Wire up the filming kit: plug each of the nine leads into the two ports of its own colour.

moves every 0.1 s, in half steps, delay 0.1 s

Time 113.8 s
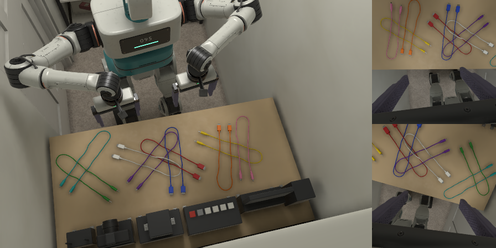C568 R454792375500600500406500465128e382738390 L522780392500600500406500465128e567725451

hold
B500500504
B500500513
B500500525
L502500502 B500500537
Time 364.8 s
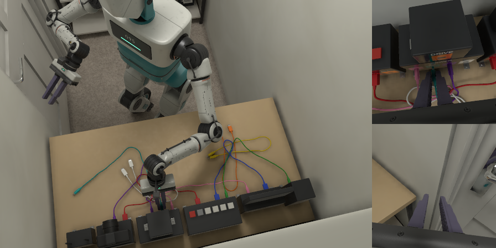C568 R369830409443550435425500566028e367823511 L495851300509590457402500479011e543817372

L504500483
L504500481
L505500477
L504498473
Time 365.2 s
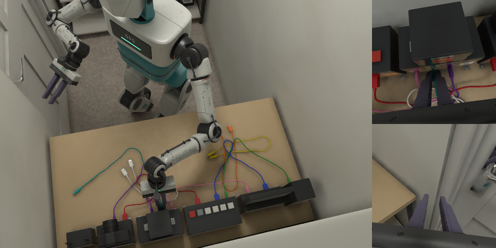C568 R369830410443550435425500566028e367823511 L495850298509590458402500479011e542816372

L505498477
L505500475
hold
hold
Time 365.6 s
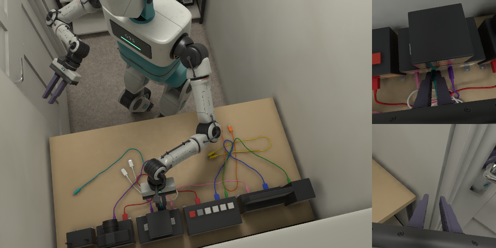C568 R369829410443550435425500566028e367823511 L495850298509591460402501479011e541816371

L504500483
L501500492
L500502498
L500502502
hold
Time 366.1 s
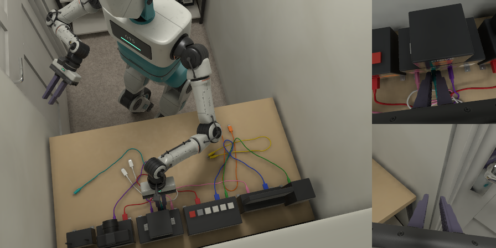C568 R369830409443550435425500566028e367823511 L495850298509590457402500479011e543817372

hold
L498500502500500500510
L498500502500500500509
hold
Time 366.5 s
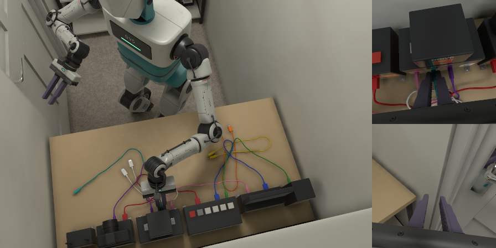C568 R369830409443550435425500566028e367823511 L495851298509589456402500479014e543817372

hold
hold
L500490502
L499478506
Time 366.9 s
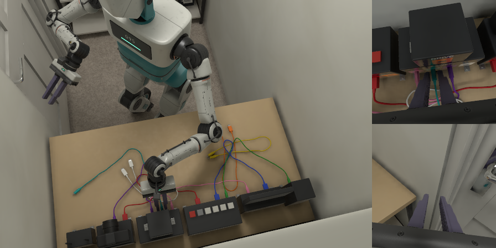C568 R369830409443550435425500566028e367823511 L495850299509589456402500479020e543817372

L493456511
L484442514502504500500
L458454518504514499500
L430474519504522499500
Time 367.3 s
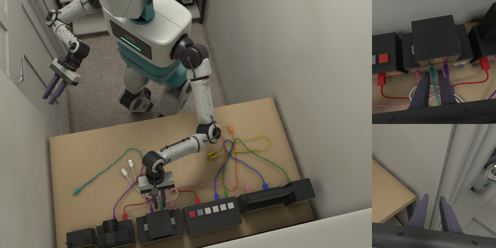C568 R369830409443550435425500566028e367823511 L490840302507590457401500484020e540814369

L402492521504532501500
L382502522506538501500
L374506525506542499500
L374504525506542499500
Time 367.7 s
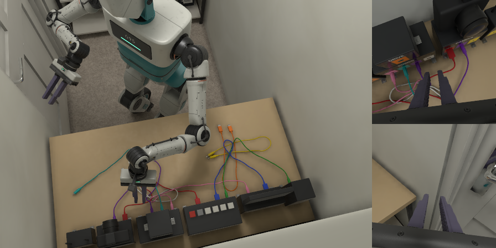C568 R369830409443551435425500566028e367823511 L466839306496592460401500511020e526813367

L374504525506542499500
L374504525506542499500
L374504525504542499500
L374504525504542499500
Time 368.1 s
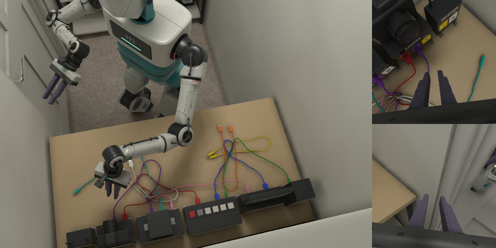C568 R369830409443550435425500566028e367823511 L438840312486593468409500541020e508808367

L376506527504542499500
L378504526504540499500
L392504522504536497500
L410502518502530498500
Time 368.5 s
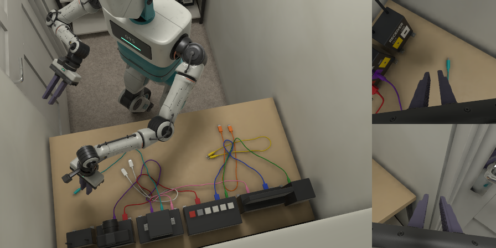C568 R369830409443550435425500566028e367823511 L412841317479595477425500567020e488798370

L443502512502520500500
L473502506500510502500
L490502499500504502500
hold
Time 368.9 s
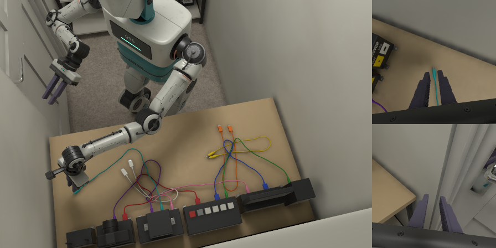C568 R369830409443550435425500566028e367823511 L404841319477595480433500574020e481793373

hold
hold
L502500500
hold
L502504498
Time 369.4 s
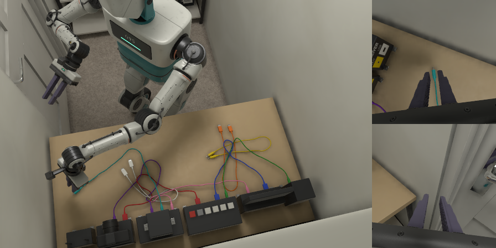C568 R369830409443550435425500566028e367823511 L404841319477595480433499574020e481793373

L501510496498500498500
L502526498
L500546500
L502562498
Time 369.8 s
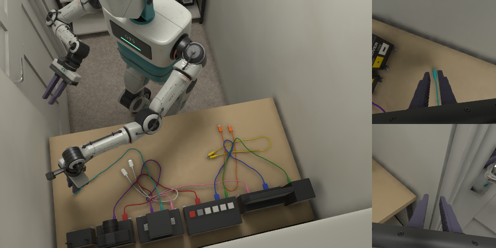C568 R369830409443550435425500566028e367823511 L404845318478595479433501574020e481795374

L500566498
L500554500
L500532502
L500514502
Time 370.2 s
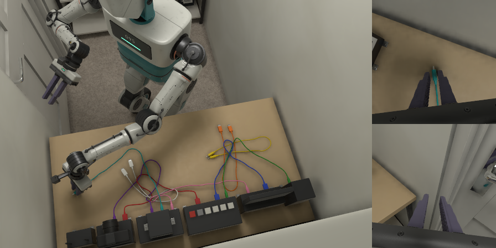C568 R369830409443551435425500566028e367823511 L404858318478595479433501574020e481800375

hold
hold
L500500500500500500480
hold
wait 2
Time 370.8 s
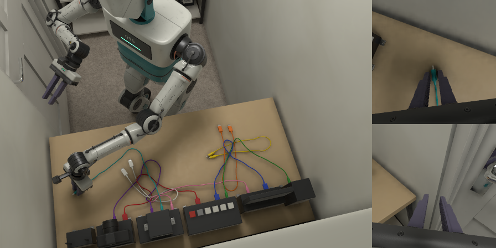C568 R369830409443550435425500566028e367823511 L404859318478595479433501574014e481800375

hold
hold
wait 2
L500488502
L504472503
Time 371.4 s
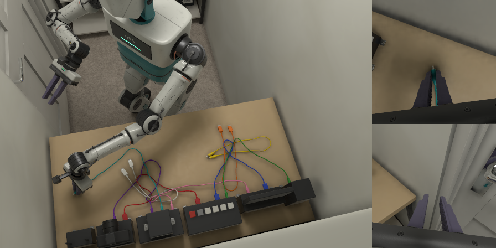C568 R369830409443551435425500566028e367823511 L404858318478595479433501574011e481800375

L509446505e518488483
L511430509
L509440507
L505464505
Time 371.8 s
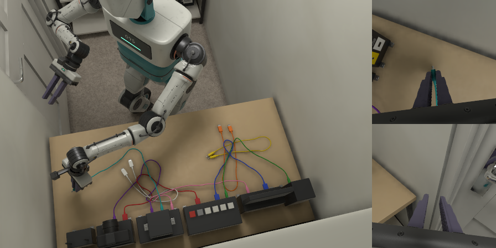C568 R369830409443550435425500566028e367823511 L406846320477595478433501574011e484797372

L502484502
L500494500
hold
hold
hold
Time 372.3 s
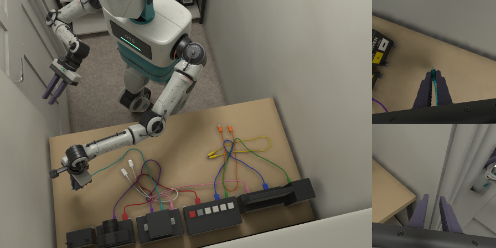C568 R369830409443551435425500566028e367823511 L406843320478595479433501574011e484797372

B500500501
B500500511
B500500529
R502500498 L504500497 B500500543
B500500546
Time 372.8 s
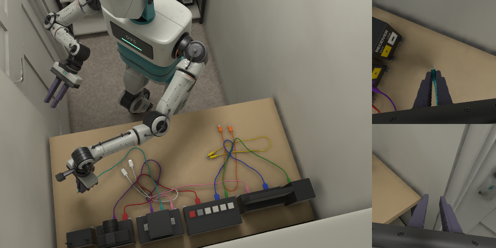C568 R374830401448550431420500560028e365823502 L419843315479595477427501569011e493797372

B500500537
B500500519
L498500502
R498500502 L496500503
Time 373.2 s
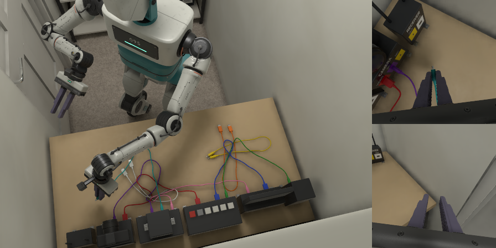C568 R380830393453550427416500554028e364823493 L431843310481595476423500563011e501797373

hold
hold
hold
L506500501500498500500
L518500502500496500500
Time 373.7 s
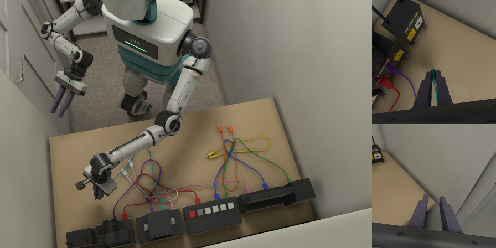C568 R380830394453550427416500554028e364823494 L430843311481595476423501563011e500797373

L547500504500490500500
L575502506500482500500
L602502507500476500500
L616500509502472500500
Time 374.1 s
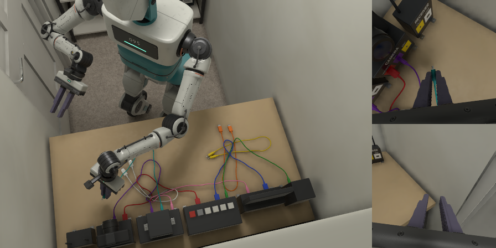C568 R380830394453551427416500554028e364823494 L442844312483595473417501555011e514805372

L622500510502472500500
L625502512502472500500
L625502512502470500500
L624502510502470500500
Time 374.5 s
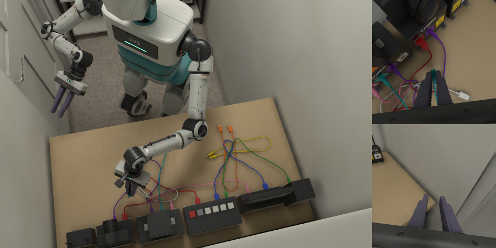C568 R380830394453551427416500554028e364823494 L469844314489595470407500536011e535813374

L624502510502470500500
L625502512500470500500e600496521
L625500512500470498500e606482522
L625500512502470500500e606472526
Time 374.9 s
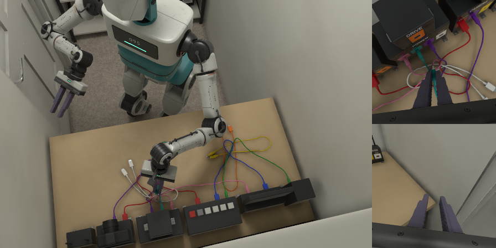C568 R380830394453550427416500554028e364823494 L497844317495595468401500514011e556813379

L623502512502470500500e603466533
L622500510500472500500e594466540
L616502511500472500500e582470543
L608508508500474500500
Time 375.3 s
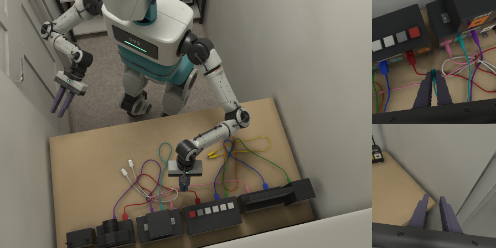C568 R380830394453550427416500554028e364823494 L524844319502595468400499492011e578806388

L584522497500480498500
L556534484500488498500
L531532476
L515520474500498500500
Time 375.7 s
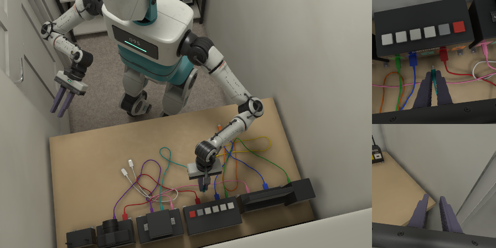C568 R380830394453550427416500554028e364823494 L540849318507595468402500479011e584804393

L504508485
hold
L500500500
hold
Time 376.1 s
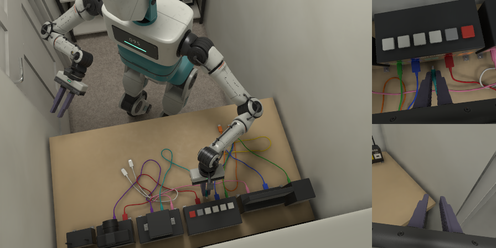C568 R380830394453550427416500554028e364823494 L541851315507595468402500479011e583805393

hold
L500500498
L501500496
L501500492504500499500
L501498490506500501500
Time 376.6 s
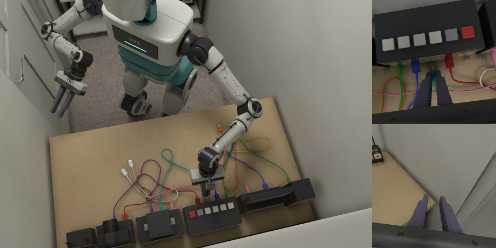C568 R380830394453550427416500554028e364823494 L541851315507595469402500479011e582805392

L500498488504500501500
L502498488502500500500
L504500487502500500500
L504500485
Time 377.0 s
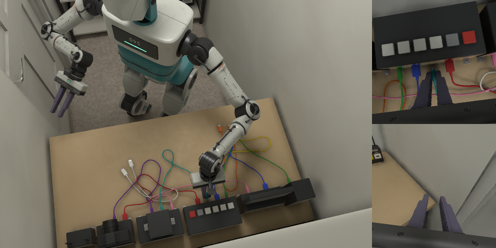C568 R380830394453550427416500554028e364823494 L541851312506596472402500479011e580805389

L502500486
L502498486
L504498483
L504498481
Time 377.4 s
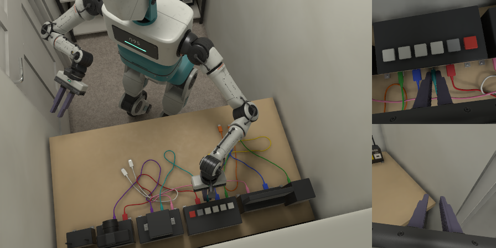C568 R380830394453550427416500554028e364823494 L542851310506596473402500479011e578805388

L505498477
L505498477
L505498477
L505498475
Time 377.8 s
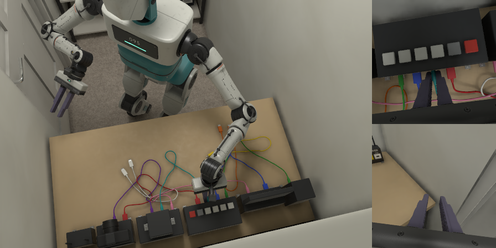C568 R380829394453550427416500554028e364823494 L542851309506597475402501479011e576805386

hold
hold
L504500483
L503500492
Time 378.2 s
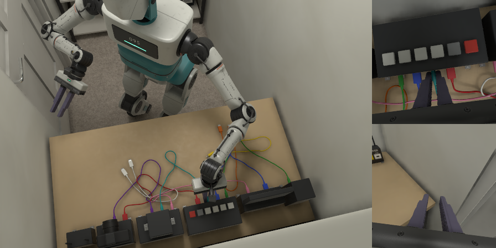C568 R380829394453550427416500554028e364823494 L542851309506597476402501479011e577805387

L502500498
L500502502
hold
hold
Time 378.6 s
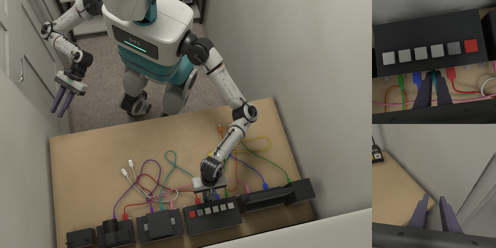C568 R380830394453551427416500554028e364823494 L542851309506596472402500479011e578805388

L500500502500500500510
L500500502500500500509
hold
hold
hold
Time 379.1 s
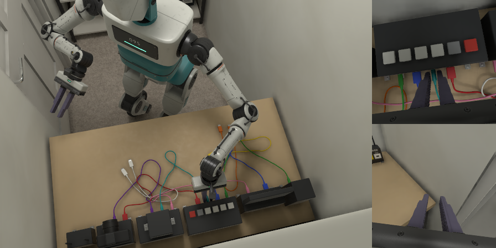C568 R380830394453550427416500554028e364823494 L542851309506596472402500479021e579805388

L500500500
L500498500
L498490502
L499478504
L495458511500502500500
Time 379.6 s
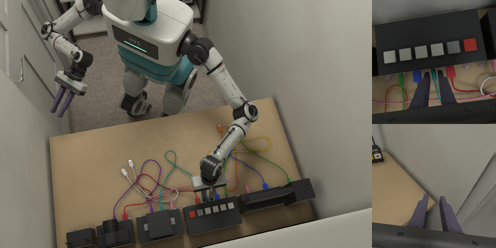C568 R380830394453550427416500554028e364823494 L542849310506596472402500479020e579805388

L488442516500508500500
L470452518502524500500
L450472517502540500500
L430492519500556500500
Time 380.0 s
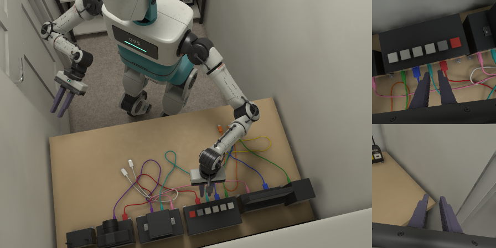C568 R380830394453550427416500554028e364823494 L536839313501596472400500496020e578802386

L418500521500568500500
L412504524500574500500
L410504524500574502503
L412504524500574502500
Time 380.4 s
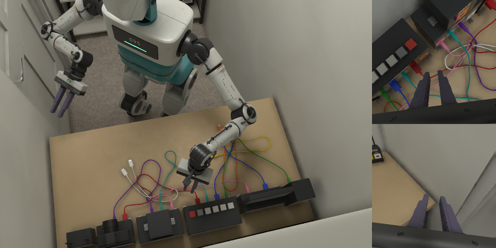C568 R380830394453550427416500554028e364823494 L517839318487596475412500548020e575804384

L412504524500576502500
L413504526500576502500
L413504528500574502500
L415504527500574500500
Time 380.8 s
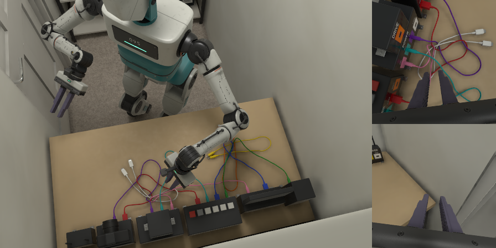C568 R380830394453550427416500554028e364823494 L498840324474596486452500588023e566806379

L415502527498576500500
L417502529500576502500
L419504529500574502500
L417504527500574502500
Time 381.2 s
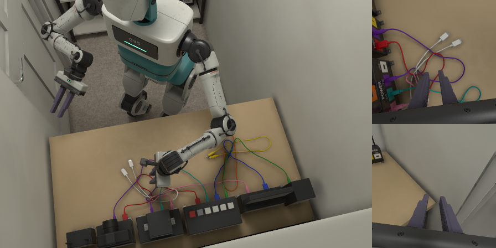C568 R380830394453550427416500554028e364823494 L479841330470595503508499600023e551806373

L419504527500574502503
L419502529500574502500e418476479
L423502528498574502500e422462478
L432502523498566502500
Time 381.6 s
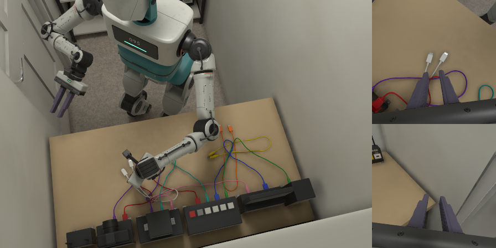C568 R380830394453550427416500554028e364823494 L461841336476595519560499580026e533800368

L446502517500554500500
L463502511500534500500
L483500506498516502500
L494500503498506502500
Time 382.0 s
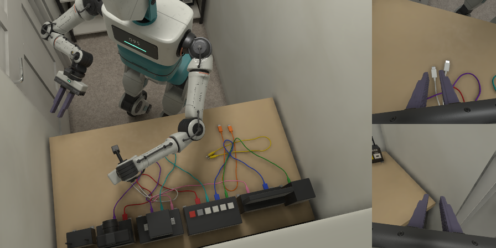C568 R380830394453551427416500554028e364823494 L453842339482595525580499560026e522797367

hold
hold
hold
L502506498500500500500
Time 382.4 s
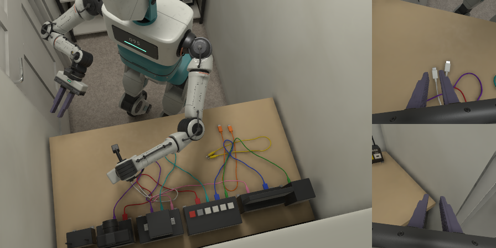C568 R380830394453550427416500554028e364823494 L453842339482595525581500559026e522797367

L502516498500502500500
L502538500
L500556500
L500564500
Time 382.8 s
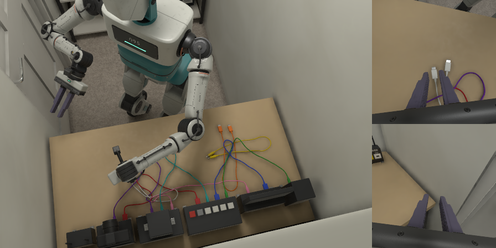C568 R380830394453550427416500554028e364823494 L453849338482595525581500558026e522800368

L500562500
L502544500
L500522500
L500508500
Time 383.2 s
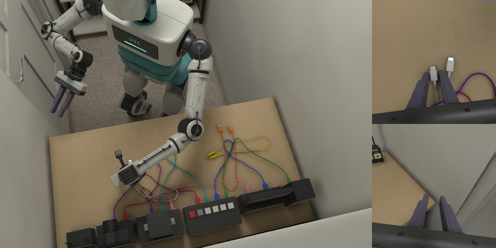C568 R380830394453551427416500554028e364823494 L453859338482595525581500558026e522804369

hold
hold
L500500500500500500474
hold
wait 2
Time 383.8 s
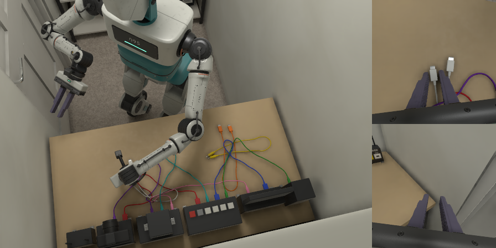C568 R380830394453550427416500554028e364823494 L453859338482595525581500558022e522804369

hold
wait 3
L502490498
L503476496
L505454491
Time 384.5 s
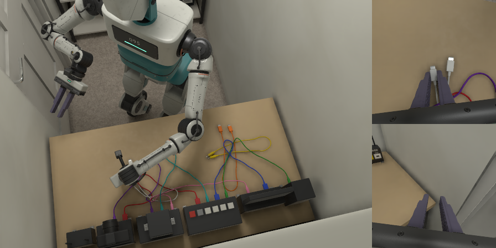C568 R380830394453551427416500554028e364823494 L453858338482595525581500558016e522803369

L507436489500496500500
L508438485500486500500
L510454483500474500500
L509476479500456500500
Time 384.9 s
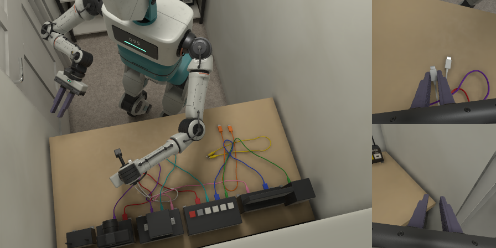C568 R380830394453550427416500554028e364823494 L455846335480595523577500564016e524798367

L509492475500438500500
L508500473500430500500e541514503
L510500470500426500500
L512502470502426500500
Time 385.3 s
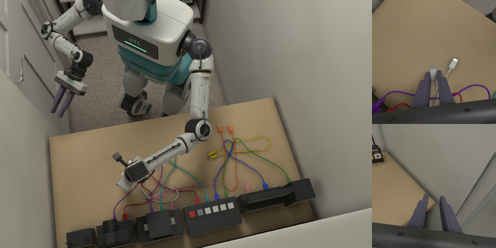C568 R380830394453551427416500554028e364823494 L457844330472595512539500592016e532801368

L514500470500426500500
L514500470500426500500
L514500470500424498500
L514500470500424498500
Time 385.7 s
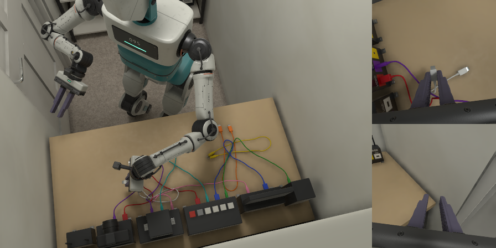C568 R380830394453550427416500554028e364823494 L460844323470595495484500599016e537804369

L516502470500426500500
L518502469500426500500
L518500471500426500500
L519500473500426500500
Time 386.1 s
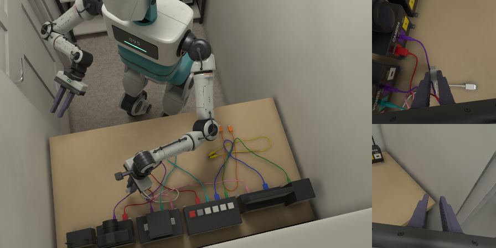C568 R380830394453550427416500554028e364823494 L463844316478595479433500574016e536806370

L519500473500424500500
L519500473500424500500
L519500473500426500500
L519502475500430500500
